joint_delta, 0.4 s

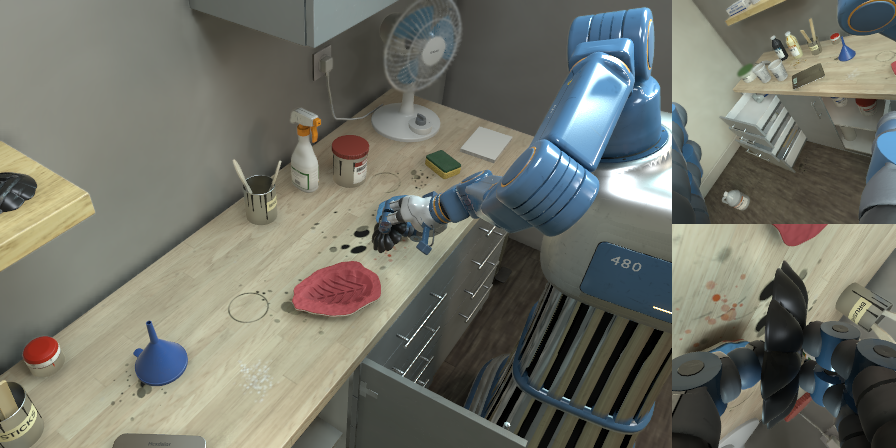R joints 1 95 -48 135 25 -49 54, 143 -460 110, -4 -72 -69, 37 -65 66, 13, tips 0 -16 112, 15 19 116, -15 20 116. L joints 3 11 -18 146 92 60 -100, 375 95 491, 51 -83 -23, -82 -39 -42, 115, tips 0 72 116, 15 -71 117, -15 -71 117. Torso joints 363. Camera 1006 -164 912, -67 -34 -66, -46 89 1

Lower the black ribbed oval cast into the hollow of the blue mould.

R482558402497338574345487t500507498i500487493m500487493
